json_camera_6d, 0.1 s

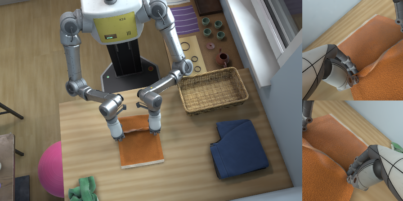R -177 197 1558, 4 30 95, 27 92 -30, 0, tips 18 45 133, 24 60 135, 6 59 135, -12 57 131. L 9 164 1562, 1 30 95, -11 -95 30, 2, tips 17 -43 133, 25 -61 135, 6 -61 135, -11 -56 131. Base. Camera 1534, -4 -38 -92
{"right": {"position": [-0.177, 0.197, 1.558], "rotation": [0.963, -0.266, 0.047, 0.268, 0.917, -0.296], "gripper": 0.000, "thumb": [0.018, 0.045, 0.133], "index": [0.024, 0.060, 0.135], "middle": [0.006, 0.059, 0.135], "ring": [-0.012, 0.057, 0.131]}, "left": {"position": [0.009, 0.164, 1.562], "rotation": [-0.994, 0.105, -0.027, -0.108, -0.947, 0.303], "gripper": 0.002, "thumb": [0.017, -0.043, 0.133], "index": [0.025, -0.061, 0.135], "middle": [0.006, -0.061, 0.135], "ring": [-0.011, -0.056, 0.131]}, "base": [0.000, 0.000, 0.000]}

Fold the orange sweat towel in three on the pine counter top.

{"right": {"position": [-0.176, 0.198, 1.558], "rotation": [0.963, -0.266, 0.047, 0.267, 0.915, -0.301], "gripper": 0.000, "thumb": [0.019, 0.056, 0.129], "index": [0.023, 0.053, 0.133], "middle": [0.006, 0.056, 0.134], "ring": [-0.012, 0.056, 0.131]}, "left": {"position": [0.010, 0.166, 1.564], "rotation": [-0.994, 0.104, -0.028, -0.108, -0.945, 0.307], "gripper": 0.000, "thumb": [0.018, -0.056, 0.128], "index": [0.023, -0.053, 0.132], "middle": [0.006, -0.057, 0.133], "ring": [-0.011, -0.056, 0.131]}, "base": [0.000, 0.000, 0.000]}
